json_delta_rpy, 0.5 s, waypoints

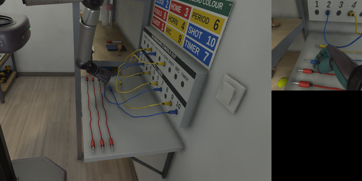R 506 274 19, 10 56 -82, 98 -19 -1, 0, tips 15 37 123, 17 58 124, 7 45 63, -10 43 56, -22 42 51. Base. Camera 350 -807 607, 28 81 -51, 96 -25 13

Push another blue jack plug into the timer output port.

{"arm": {"position": {"x": -51.4, "y": -28.0, "z": 81.3}, "rotation": {"roll": 0.8, "pitch": 7.9, "yaw": -6.7}, "thumb": {"thumb_x": 2.9, "thumb_y": 12.4, "thumb_z": -4.8}, "index": {"index_x": 2.3, "index_y": -13.8, "index_z": -5.7}, "middle": {"middle_x": 0.0, "middle_y": 0.0, "middle_z": -1.0}, "ring": {"ring_x": 0.0, "ring_y": 1.0, "ring_z": -1.0}, "little": {"little_x": 0.5, "little_y": 0.0, "little_z": 0.0}}, "base": {"forward": 0.2, "left": 0.0, "turn_left": 0.0}}
